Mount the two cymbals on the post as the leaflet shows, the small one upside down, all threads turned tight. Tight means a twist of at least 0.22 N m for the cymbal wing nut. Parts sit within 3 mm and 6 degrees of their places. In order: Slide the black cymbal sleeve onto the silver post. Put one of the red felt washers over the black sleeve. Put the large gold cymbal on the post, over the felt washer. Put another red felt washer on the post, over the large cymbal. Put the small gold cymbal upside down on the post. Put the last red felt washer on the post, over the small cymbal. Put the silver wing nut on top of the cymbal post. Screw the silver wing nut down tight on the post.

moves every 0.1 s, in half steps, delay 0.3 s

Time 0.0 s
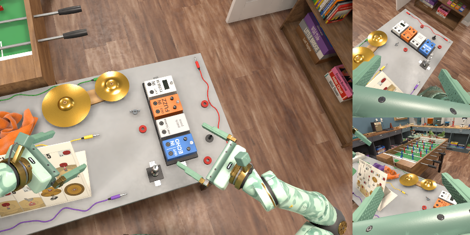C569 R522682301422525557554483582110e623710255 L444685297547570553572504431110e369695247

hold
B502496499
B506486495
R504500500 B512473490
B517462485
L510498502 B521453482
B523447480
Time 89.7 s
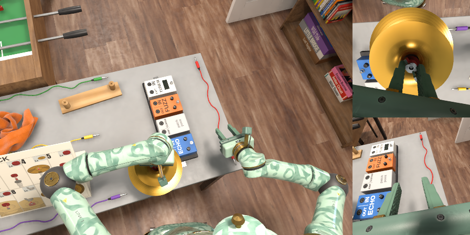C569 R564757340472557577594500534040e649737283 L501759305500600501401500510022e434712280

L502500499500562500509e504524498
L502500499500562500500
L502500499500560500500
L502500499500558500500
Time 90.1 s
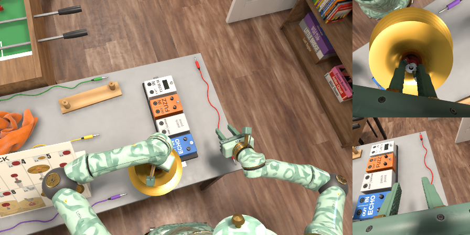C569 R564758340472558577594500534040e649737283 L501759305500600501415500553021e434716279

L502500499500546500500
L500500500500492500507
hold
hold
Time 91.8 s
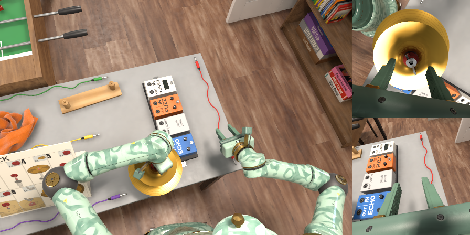C569 R564758340472557577594500534040e649738283 L501748305500600501439500579059e434710281

L500468500
L500488500
hold
hold
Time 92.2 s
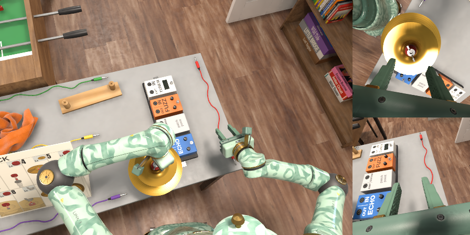C569 R564758340472557577594500534040e649738283 L501737305500600500439500579059e435700282

hold
hold
hold
hold
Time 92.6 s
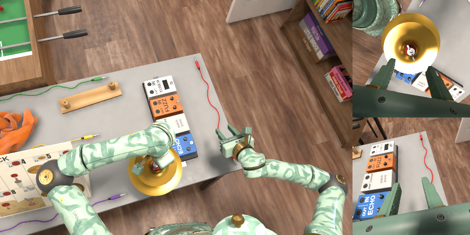C569 R564757340472557577594500534040e649738283 L501737305500600500439500579059e435700282

hold
hold
hold
hold
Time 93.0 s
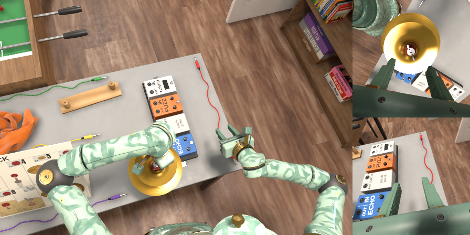C569 R564758340472557577594500534040e649738283 L501737305500600500439500579059e435700282

done
